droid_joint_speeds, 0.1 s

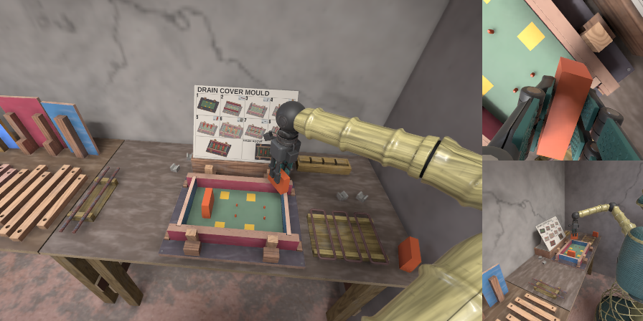R joints 134 57 48 111 -70 -80 15, 677 -344 934, 1 0 -100, 47 -88 0, 28. Torso joints 488. Base. Camera 117 -199 1492, 75 -1 -67, 1 -100 3

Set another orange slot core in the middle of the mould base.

[-0.01, -0.26, 0.04, 0.26, 0.11, 0.18, 1.34, 0.81, 0.003, 0.000, 0.000, 0.00]
